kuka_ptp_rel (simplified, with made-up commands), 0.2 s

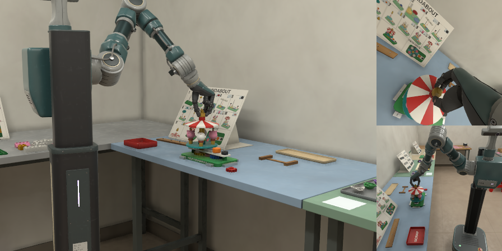R joints 142 25 90 132 -60 -42 -110, 107 -573 190, 0 0 -100, 20 -98 0, 18, tips 15 30 124, 24 65 125, 5 62 125, -10 43 56, -22 42 51. Torso joints 656. Base. Camera -1556 305 424, 89 -44 -15, -44 -90 0

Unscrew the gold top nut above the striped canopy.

PTP_REL {A1 4.34, A2 6.02, A3 -6.01, A4 -5.51, A5 -14.12, A6 -13.93, A7 -14.87}
GRIP(3.2)
